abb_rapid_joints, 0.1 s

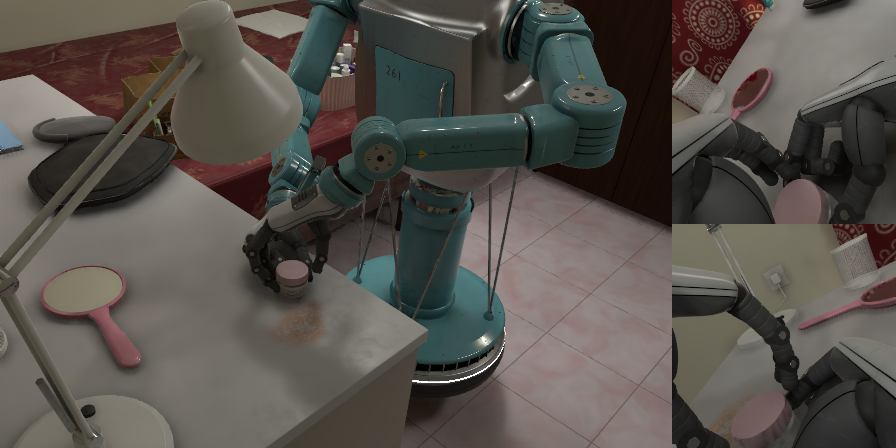R joints 54 -7 -54 65 -10 -24 116, 651 182 16, 24 91 -34, 97 -26 0, 22, tips 16 20 124, 14 70 125, 6 45 63. L joints 99 44 -91 86 82 -47 6, 651 188 44, 0 1 -100, -79 62 1, 58, tips 15 -12 125, 21 -81 125, 4 -88 125. Torso joints 155. Camera 1179 747 609, -62 -57 -54, -70 71 7
T_ROB_R: MoveAbsJ [54.3,-6.7,-54.0,64.5,-10.0,-24.1,115.6], vmax, fine, tool0;
T_ROB_R: g_MoveTo 22.5;
T_ROB_R: Set_thumb [15.6,19.9,124.3];
T_ROB_R: Set_index [14.3,70.0,125.3];
T_ROB_R: Set_middle [6.2,44.7,62.7];
T_ROB_L: MoveAbsJ [99.4,43.8,-91.1,86.0,81.7,-47.4,5.8], vmax, fine, tool0;
T_ROB_L: g_MoveTo 58.1;
T_ROB_L: Set_thumb [15.0,-11.6,124.5];
T_ROB_L: Set_index [21.4,-81.4,125.3];
T_ROB_L: Set_middle [4.3,-88.0,125.0];
Set_torso [154.7];

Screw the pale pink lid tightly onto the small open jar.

T_ROB_R: MoveAbsJ [54.4,-6.8,-54.1,64.3,-9.9,-24.1,115.6], vmax, fine, tool0;
T_ROB_R: g_MoveTo 7.9;
T_ROB_R: Set_thumb [18.2,55.2,112.2];
T_ROB_R: Set_index [20.9,35.0,111.3];
T_ROB_R: Set_middle [6.2,44.7,62.6];
T_ROB_L: MoveAbsJ [100.3,43.2,-93.1,93.2,61.1,-53.8,42.6], vmax, fine, tool0;
T_ROB_L: g_MoveTo 55.8;
T_ROB_L: Set_thumb [14.9,-11.1,124.6];
T_ROB_L: Set_index [21.4,-82.0,125.3];
T_ROB_L: Set_middle [4.3,-82.9,125.0];
